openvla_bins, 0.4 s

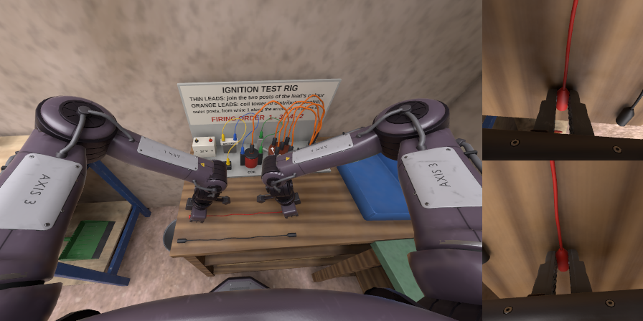R 207 205 658, 40 59 70, -5 -74 66, 13. L -188 221 643, -40 63 67, 6 74 -67, 13. Base. Head -3 48. Camera 643, 0 -67 -75

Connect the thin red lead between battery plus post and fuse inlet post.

121 118 115 124 78 172 0 134 118 116 133 178 84 0 128 128 128 128 128
